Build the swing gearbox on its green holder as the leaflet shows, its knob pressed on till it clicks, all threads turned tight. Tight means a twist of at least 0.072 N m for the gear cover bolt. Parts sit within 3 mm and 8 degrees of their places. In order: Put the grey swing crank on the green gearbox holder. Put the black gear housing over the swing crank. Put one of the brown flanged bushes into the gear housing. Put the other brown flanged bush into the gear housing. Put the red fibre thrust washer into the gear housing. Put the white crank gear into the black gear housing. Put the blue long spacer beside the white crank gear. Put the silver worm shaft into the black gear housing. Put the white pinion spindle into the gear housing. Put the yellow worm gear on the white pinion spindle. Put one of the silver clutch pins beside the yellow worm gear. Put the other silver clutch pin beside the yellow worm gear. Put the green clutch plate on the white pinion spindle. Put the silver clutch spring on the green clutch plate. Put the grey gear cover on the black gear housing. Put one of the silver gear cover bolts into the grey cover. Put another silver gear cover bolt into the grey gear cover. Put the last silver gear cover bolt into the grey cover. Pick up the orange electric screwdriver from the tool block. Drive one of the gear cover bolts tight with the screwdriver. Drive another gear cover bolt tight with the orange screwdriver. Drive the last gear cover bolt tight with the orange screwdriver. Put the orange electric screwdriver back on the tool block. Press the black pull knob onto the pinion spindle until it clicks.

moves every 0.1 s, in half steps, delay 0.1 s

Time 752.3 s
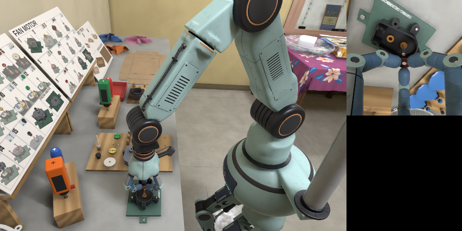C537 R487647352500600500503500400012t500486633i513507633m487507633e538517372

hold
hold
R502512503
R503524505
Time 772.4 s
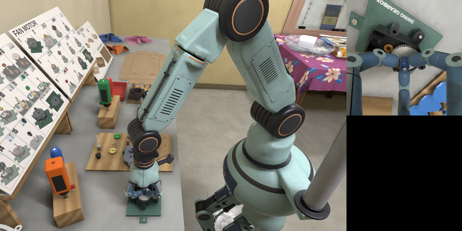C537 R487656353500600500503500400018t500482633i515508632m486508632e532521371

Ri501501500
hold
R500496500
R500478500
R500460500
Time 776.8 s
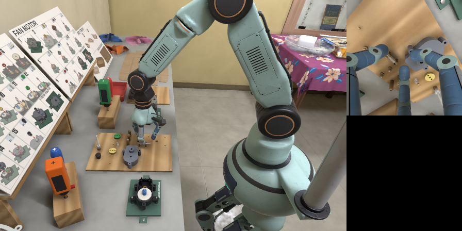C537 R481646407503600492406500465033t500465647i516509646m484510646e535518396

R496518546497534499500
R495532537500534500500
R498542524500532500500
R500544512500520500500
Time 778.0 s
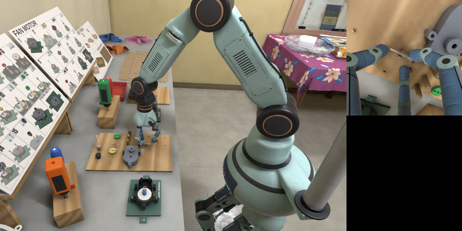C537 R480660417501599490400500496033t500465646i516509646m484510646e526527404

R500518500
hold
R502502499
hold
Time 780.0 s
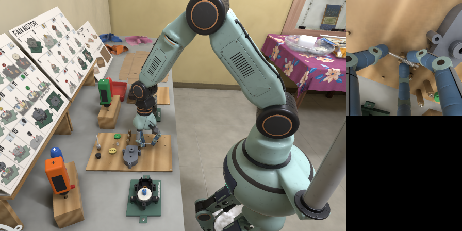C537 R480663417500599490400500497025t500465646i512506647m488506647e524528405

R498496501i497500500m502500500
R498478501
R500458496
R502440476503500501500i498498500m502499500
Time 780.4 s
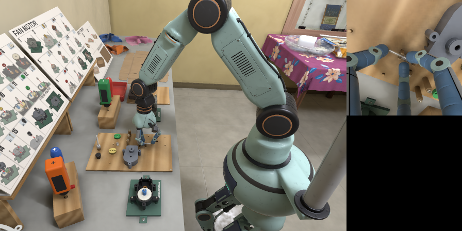C537 R480659417500599490400500497023t500465646i510506647m489506647e525527404

R508434452504500500500m502499500
R512456427504500500500i499498500
R514486407504500500500i498499499m502499499
R513498401504500500500m502499499
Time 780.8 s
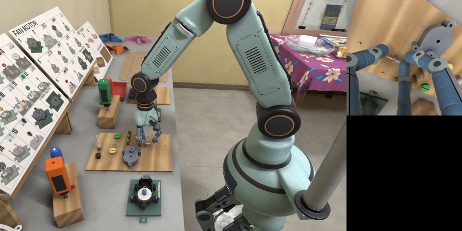C537 R483649404500600493400500497021t500465646i508505647m491505647e534519397

R513500401504500500500
R517500399504500500500
R517500399504500500500
R515500404504500500500
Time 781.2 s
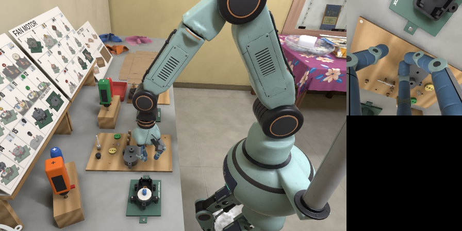C537 R486649383500600498400500497019t500465646i507504646m492504647e537516386

R511500414
R509504438500500500500
R506506462
R504504482
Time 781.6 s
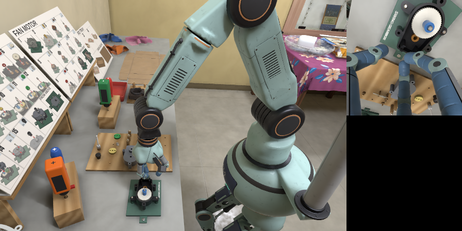C537 R489649365500600500400500497019t500465646i507504646m492504647e538516378

hold
hold
hold
R500496500
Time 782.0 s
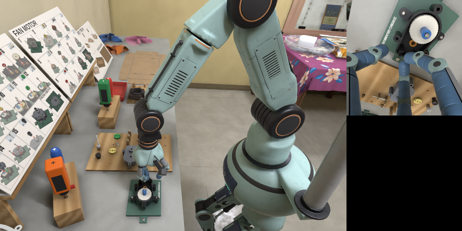C537 R489649365500600500400500497019t500465646i507504646m492504647e538516377

R500492500
hold
hold
hold
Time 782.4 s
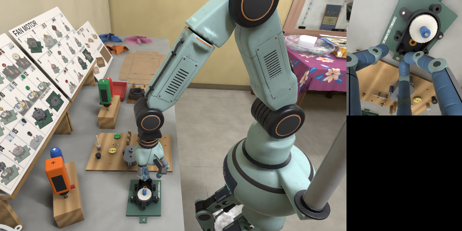C537 R489648365500600500400500497019t500465646i507504646m492504647e538516378

Ri502501500m498501500
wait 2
Ri502501500m498501500
hold
Ri502501500m498501500
hold
Ri502501500m498501500
hold
Ri502501500m498501500
hold
Ri502501500m498501500
R499498503i504502500m496502500
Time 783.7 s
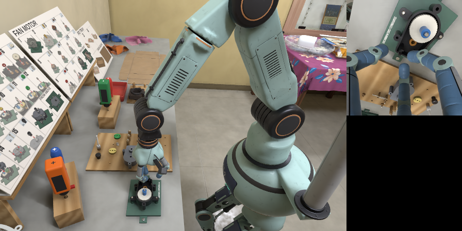C537 R489648365500600500400500497027t500465646i513507646m487507646e538516378

R496496518
R494496538
R490498563497500499500
R488500585496500500500
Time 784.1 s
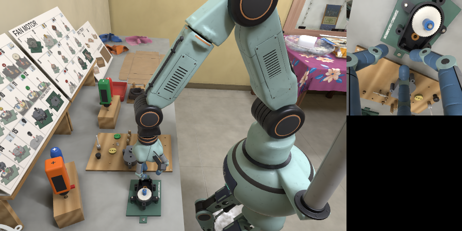C537 R488648371500600499400500497032t500465646i516509646m484509646e538516381

R487500595496500500500
R487500595496500500500
R487502595496500500500
R487502595496500500500
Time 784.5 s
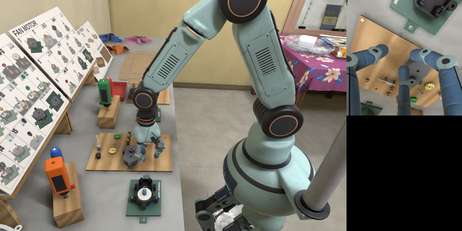C537 R485648391500600494400500497033t500465646i516509646m483509646e536517391

R486500593497500499500
R486506590497498499500
R490524577497498499500
R491542558497500499500
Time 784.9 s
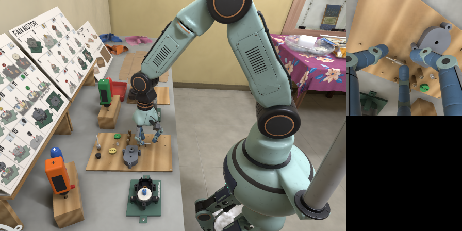C537 R482648409500600491400500496033t500465646i516509646m483509646e534519398

R495542532
R499534510
R500518500
hold
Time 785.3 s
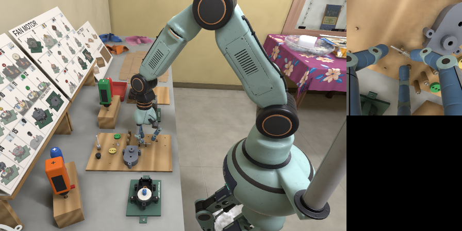C537 R480657417501599490400500496033t500465646i516509646m483509646e528525404

R500500500
hold
R500502500
R502514499
R502526499
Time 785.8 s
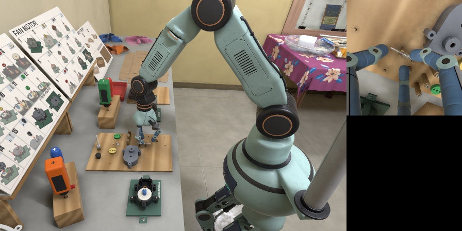C537 R480657417501599490400500496033t500465646i516509646m483509646e527525404

R500526500
R500518500
R500508500
hold
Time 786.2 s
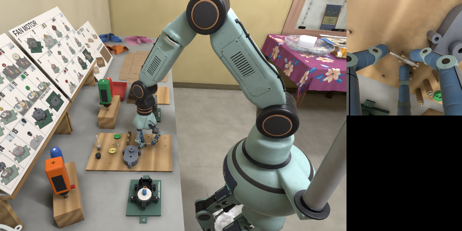C537 R481663417501599490400500496033t500465646i516509646m483509646e524528405

R500500500
hold
Ri498499500m502499500
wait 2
Ri498499500m502499500
hold
Ri498499500m502499500
Ri498499500m502499500
hold
Ri498499500m502499500
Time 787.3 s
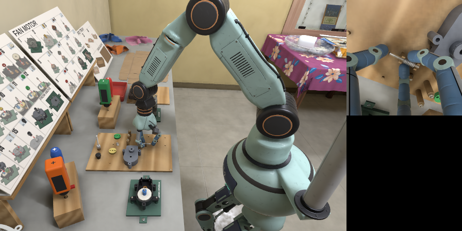C537 R481663417501599490400500496027t500465646i512507646m487507647e524528405

Rm502499500
Ri498499500
Rm502499500
hold
hold
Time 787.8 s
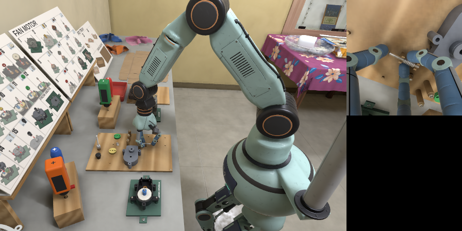C537 R481663417501599490400500496026t500465646i512507647m488507647e524528405

Ri498500500m502500500
R500500500
R500496500
R498492501
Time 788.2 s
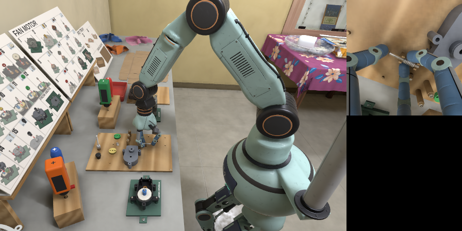C537 R481663417501599490400500496026t500465646i512507647m488507648e524528405

R500488500
R500486500
R500482500
R498482501
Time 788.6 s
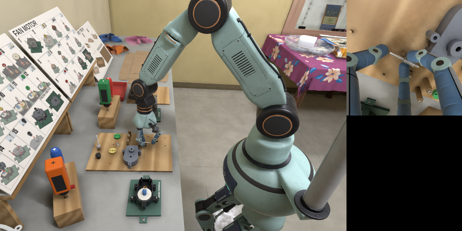C537 R481660417501599490400500496026t500465646i512507648m488507648e526527404

R500488500
hold
hold
hold
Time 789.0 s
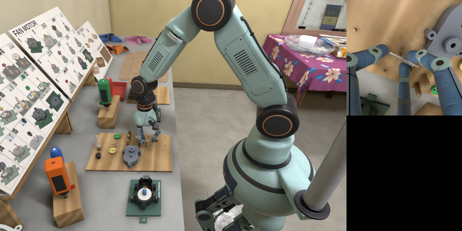C537 R481658417501599490400500496026t500465646i512507647m488507648e527525404

R501476493
R503454480503500501500
R507458448504500500500
R513472413504500500500
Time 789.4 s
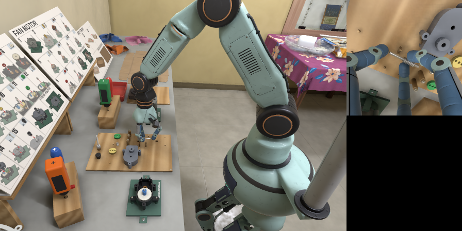C537 R481651411500600492400500496026t500465646i512507647m488507648e532521399

R513486396504500500500
R516494390505500502500
R517498392504500500500
R517500392504500500500
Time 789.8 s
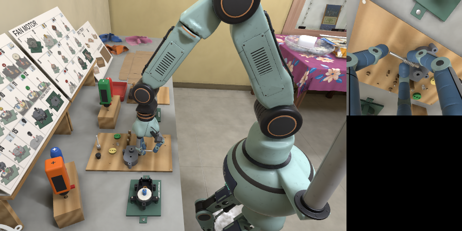C537 R485649388500600496400500496026t500465646i512507647m488507648e536517388

R515500395504500500500
R514500403504500500500
R512504427
R507506455
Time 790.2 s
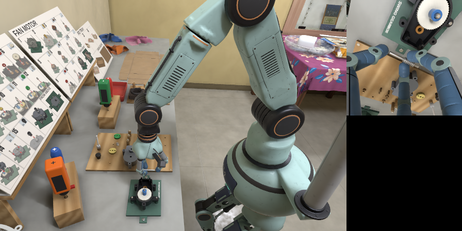C537 R488649369500600501400500496026t500465646i512507647m488507648e538516380

R503504480
R499502494
hold
hold
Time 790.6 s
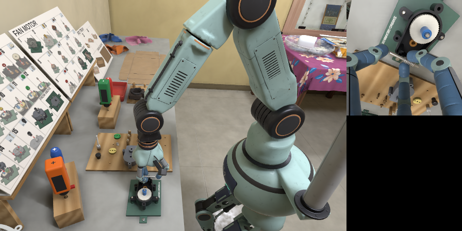C537 R489650365500600500400500496026t500465646i512507647m488507648e537517377

R501510502
R504520503
R503520501
R500514500
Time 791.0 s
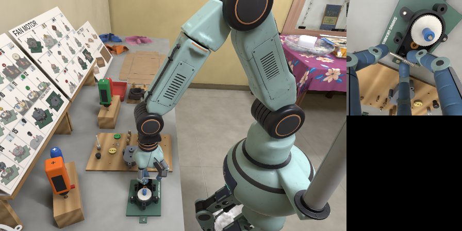C537 R489653365500600500400500496026t500465646i512507647m488507648e536518377

hold
hold
hold
Ri502501500m498501500
hold
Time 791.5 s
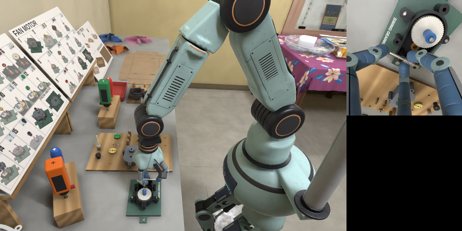C537 R489654365500600500400500496026t500465646i512507648m488507648e534518377

hold
Ri502501500m498501500
hold
Ri502501500m498501500
hold
Ri502501500m498501500
hold
Ri502501500m498501500
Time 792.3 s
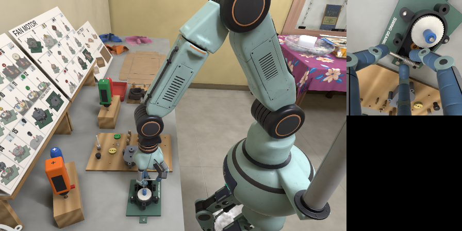C537 R489654365500600500400500496032t500465646i516509647m484509648e535518377

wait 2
R500488500i500500499m501500499
R500478500m501500499
R500476500
R500478500
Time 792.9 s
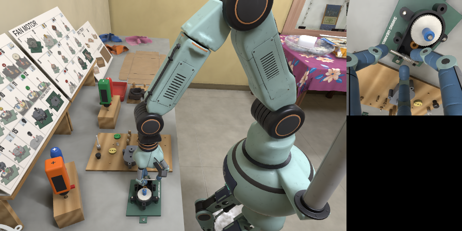C537 R489651365500600500400500496033t500465646i517510647m484510647e536517377

hold
R500496500
R500500500
hold
R498498501t500496496i499499491m501499491
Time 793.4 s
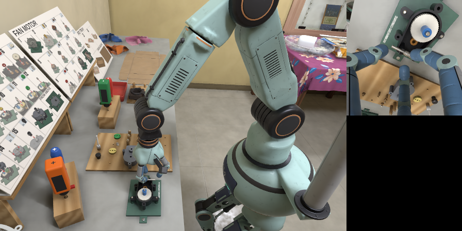C537 R489648365500600500400500496033t500465646i517510646m484510647e538516378

R491488508500494500500t500501492i499499486m501499486
R478478517500488500500t500505487i500500488
R456484536499480498500t500509490
R435496552502474499500t500507494
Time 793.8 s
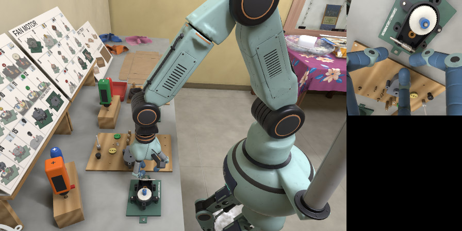C537 R485645368500600500401500489028t500467636i515508633m486508634e539515379

R423502559502472499500
R421500560500470500500t500502499
R424500561501470502500t500505500
R424502561501472502500t500506500
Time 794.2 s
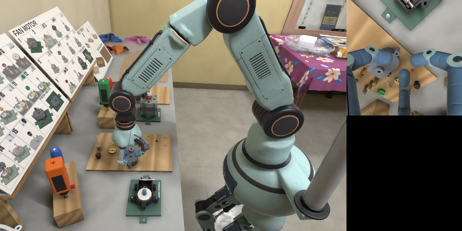C537 R469645381501600500405501468025t500473632i516509633m485509633e531521383

R424502561501472502500t500507500
R424502561501472502500t500502499i498499499m502499499
R422500562501470502500t500504498i494497496m506497496
R424500561501472502500t500501500i498499499m501499499
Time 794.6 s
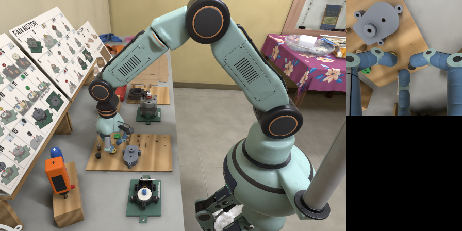C537 R450645396501600500416501445018t500480632i514508631m487508632e519532390

R428502556501474502500t500502501i502501501m498501501
R436502550501476502500m496502502
R454504537501486502500
R472508523
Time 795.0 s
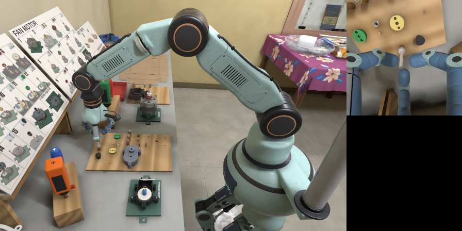C537 R437645406501600500426501433019t500482633i515509632m485508632e512540395

R488506511
R497502502500500500500
hold
hold
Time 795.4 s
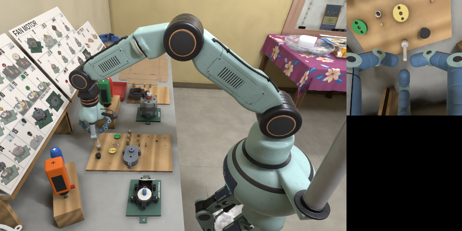C537 R434646408501600500427501432020t500482633i515509632m485509632e510544396

R499516498
R499532498
R499532498
R500522500
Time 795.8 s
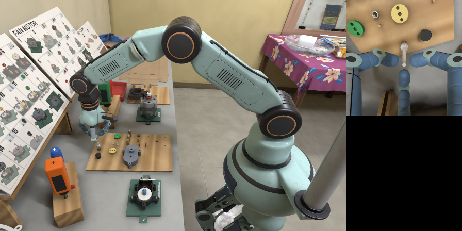C537 R434651408501600500427501432020t500482633i515509632m485509632e508546396

R502512499
hold
R500500500
hold
Rt500506500i496498500m504498500
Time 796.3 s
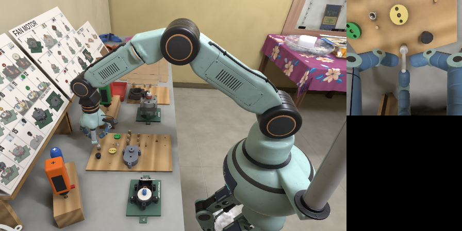C537 R434653408501600500427501432020t500482633i515509632m485509632e508547396

hold
Rt500505500i496498500m504498500
Rt500505500i496498500m504497500
Rt500504500i496498500m504497500
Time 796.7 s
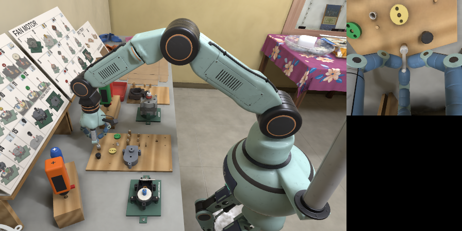C537 R434653408501600500427501432009t500489633i511507632m489506633e508547396

Rt500505500i496498500m504497500
Rt500505500i496497500m505498500
Rt500501499i499499499m502499499
Rt500502497i496498496m504498496
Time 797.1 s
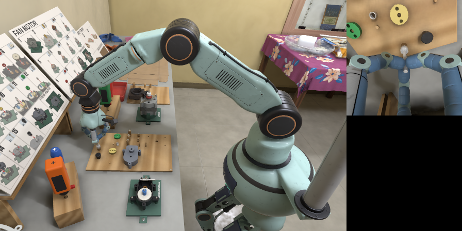C537 R434653408501600500427501432002t500493634i509505634m492505634e508547396

Rt500504496i493496494m507496494
R500500500t500505496m507496494
R500492500t500504497
R500478500
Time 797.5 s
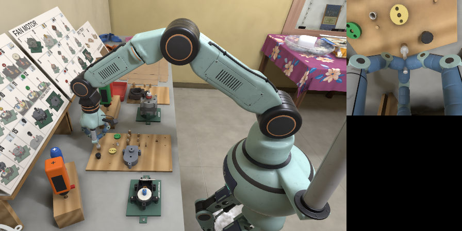C537 R434652408501600500427501432001t500493632i508505632m492504632e508547396

R503454498
R509436491
R533442468
R559460446
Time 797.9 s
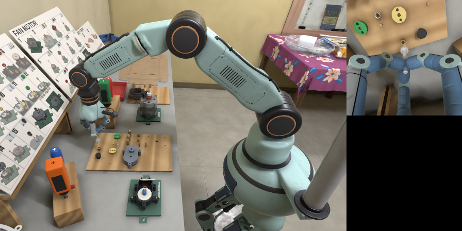C537 R437641405500600500427500432001t500493632i508505632m492504632e513538394

R572478432
R576492427
R578498426
R577500429
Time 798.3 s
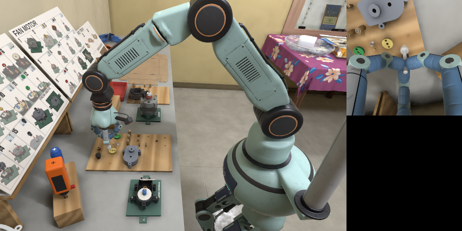C537 R454638389500600501427500432001t500493632i508505632m492504632e525525387

R579500428
R578498426497502499500
R576498427
R577500429
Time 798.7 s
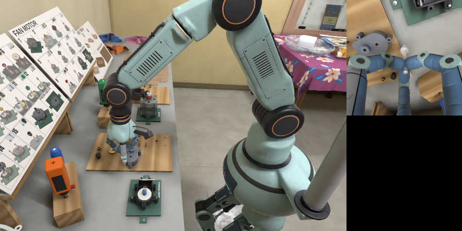C537 R470638375500600500426500433001t500493632i508505632m492504632e533519383

R574500431
R566502438
R545514458
R522522478
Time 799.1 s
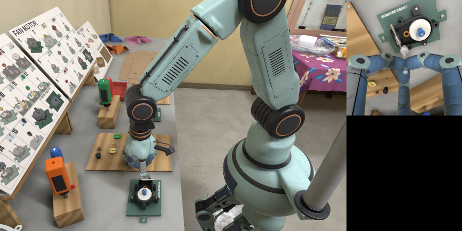C537 R486639361500600500426500433001t500493632i508505632m492504632e542513377

R507516492
R502506499500500500500
hold
R500500500
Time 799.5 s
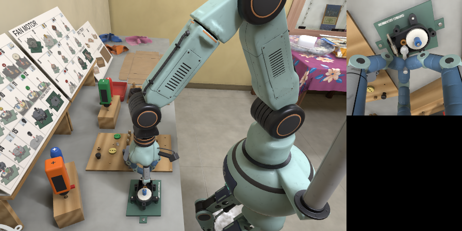C537 R487641360500600500426500433001t500493632i508505632m492504632e542514377

R500502500
R501512502498500501500
R502520503
R504526503498500501500
